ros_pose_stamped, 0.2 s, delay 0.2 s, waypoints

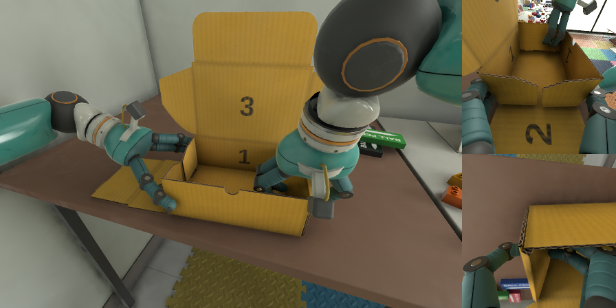R 439 -29 809, 28 4 -96, -6 100 3, 28, tips 0 -23 128, 12 24 130, -12 21 131. L 455 162 816, 2 -91 -42, -100 -2 0, 126, tips 0 79 143, 12 -77 144, -12 -75 145. Base. Head 13 34. Camera 194 20 1048, 81 19 -56, 23 -97 0
right_pose: {position: {x: 0.4386, y: -0.0291, z: 0.8090}, orientation: {x: -0.026, y: 0.990, z: 0.018, w: 0.141}}
right_gripper: {position: 0.0280}
right_thumb: {thumb_x: 0.0000, thumb_y: -0.0230, thumb_z: 0.1281}
right_index: {index_x: 0.0115, index_y: 0.0237, index_z: 0.1300}
right_middle: {middle_x: -0.0115, middle_y: 0.0206, middle_z: 0.1305}
left_pose: {position: {x: 0.4547, y: 0.1623, z: 0.8162}, orientation: {x: 0.601, y: -0.591, z: 0.385, w: 0.377}}
left_gripper: {position: 0.1261}
left_thumb: {thumb_x: 0.0000, thumb_y: 0.0792, thumb_z: 0.1426}
left_index: {index_x: 0.0115, index_y: -0.0766, index_z: 0.1440}
left_middle: {middle_x: -0.0115, middle_y: -0.0749, middle_z: 0.1445}
base: {forward: 0.0000, left: 0.0000, turn_left: 0.000}
head: {pan: 0.228, tilt: 0.592}

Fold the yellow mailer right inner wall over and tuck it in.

right_pose: {position: {x: 0.4379, y: -0.0329, z: 0.8105}, orientation: {x: -0.038, y: 0.985, z: 0.101, w: 0.136}}
right_gripper: {position: 0.0080}
right_thumb: {thumb_x: 0.0000, thumb_y: -0.0186, thumb_z: 0.1272}
right_index: {index_x: 0.0115, index_y: 0.0193, index_z: 0.1289}
right_middle: {middle_x: -0.0115, middle_y: 0.0140, middle_z: 0.1287}
left_pose: {position: {x: 0.4546, y: 0.1626, z: 0.8162}, orientation: {x: 0.598, y: -0.592, z: 0.385, w: 0.379}}
left_gripper: {position: 0.1246}
left_thumb: {thumb_x: 0.0000, thumb_y: 0.0626, thumb_z: 0.1487}
left_index: {index_x: 0.0115, index_y: -0.0679, index_z: 0.1474}
left_middle: {middle_x: -0.0115, middle_y: -0.0614, middle_z: 0.1484}
base: {forward: 0.0000, left: -0.0001, turn_left: 0.000}
head: {pan: 0.218, tilt: 0.591}
